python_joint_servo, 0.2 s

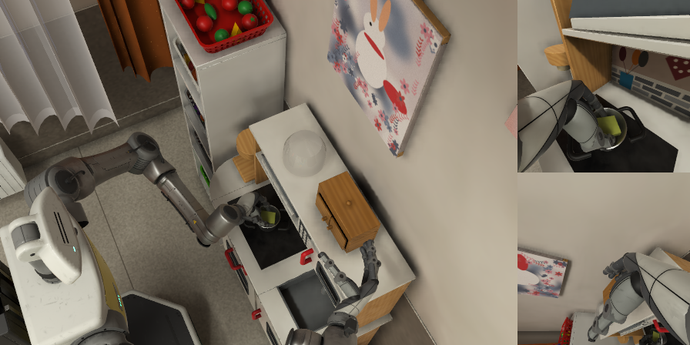R joints 38 27 20 121 71 -81 102, 649 -234 1211, 14 98 13, 93 -9 -35, 104, tips 9 -10 133, 25 112 135, 7 113 135, -11 113 131. L joints 38 35 -74 104 1 -90 151, 628 131 705, 44 -29 -85, -50 -86 3, 25, tips 13 -19 134, 16 -72 136, 7 -48 70, -11 -45 62. Torso joints 665. Camera 283 -576 2450, 20 43 -88, 90 -43 -1
right.servo_j([0.659, 0.478, 0.343, 2.110, 1.240, -1.405, 1.779])
right.gripper.move(0.104)
right.move_thumb(0.009, -0.010, 0.133)
right.move_index(0.025, 0.112, 0.135)
right.move_middle(0.007, 0.113, 0.135)
right.move_ring(-0.011, 0.113, 0.131)
left.servo_j([0.665, 0.608, -1.295, 1.815, 0.013, -1.573, 2.635])
left.gripper.move(0.025)
left.move_thumb(0.013, -0.019, 0.134)
left.move_index(0.016, -0.072, 0.136)
left.move_middle(0.007, -0.048, 0.070)
left.move_ring(-0.011, -0.045, 0.062)
torso.move(0.665)

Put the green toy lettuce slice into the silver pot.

left.gripper.move(0.026)
